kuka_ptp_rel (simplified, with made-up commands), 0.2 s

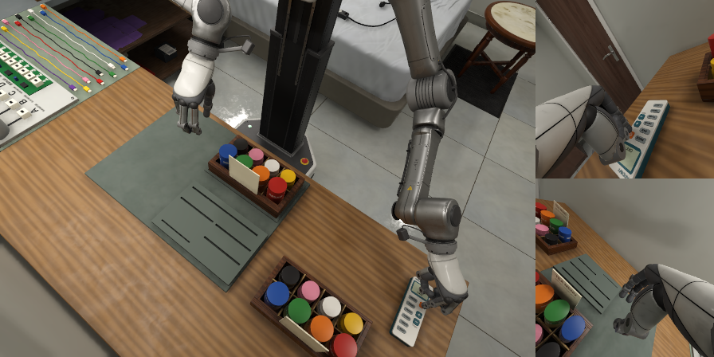R joints 84 26 -99 118 36 -79 112, 536 94 232, 0 0 -100, 98 20 0, 39, tips 14 23 134, 26 79 135, 6 79 135, -11 43 71. L joints -4 44 2 67 -6 -29 71, 500 781 40, 27 20 -94, -58 -74 -33, 0, tips 22 -47 87, 19 -51 134, 6 -47 81, -11 -44 72. Torso joints 859. Base. Camera 858 465 770, -47 -24 -85, -59 80 10

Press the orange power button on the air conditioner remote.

R: PTP_REL {A1 0.00, A2 -0.02, A3 0.00, A4 -0.05, A5 0.02, A6 0.02, A7 -0.02}
R: GRIP(39.6)
L: PTP_REL {A1 0.76, A2 -0.98, A3 0.31, A4 -2.09, A5 -1.17, A6 1.45, A7 0.00}
